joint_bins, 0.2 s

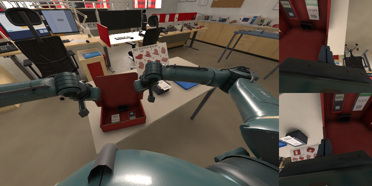R joints 79 45 -81 119 56 -83 65, 490 -144 194, 50 5 -86, -14 99 -3, 2. L joints 94 40 -99 116 61 -72 70, 495 108 191, 50 -9 -86, 22 98 2, 2. Torso joints 416. Base. Head -16 43. Camera 109 -23 549, 70 -20 -68, -27 -96 0

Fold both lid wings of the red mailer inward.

123 121 126 137 107 114 167 0 123 122 128 137 108 114 170 0 128 128 128 128 128 128
